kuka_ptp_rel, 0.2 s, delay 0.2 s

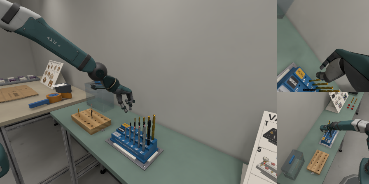R joints 34 17 113 7 -22, 532 -314 164, 0 -27 -96, 96 -27 8, 4, tips 15 33 124, 16 60 125, 7 44 74. Torso joints 618. Base. Camera 15 -613 460, 85 40 -33, 43 -90 2

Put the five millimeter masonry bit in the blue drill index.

PTP_REL {A1 -4.73, A2 -1.31, A3 2.56, A4 -1.28, A5 -0.07}
GRIP(4.2)
